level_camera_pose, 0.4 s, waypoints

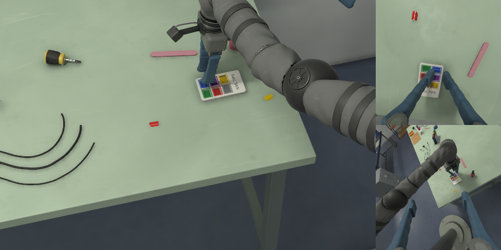R 250 819 931, -65 73 -19, 8 32 95, 124. L -22 1136 999, -13 99 -2, -22 -1 98, 23. Camera 1177, -5 80 60, 100 6 0
R563705483435573481508532595124 L495784500487599498478499598023

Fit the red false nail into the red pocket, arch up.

L497780500488599497478500598023
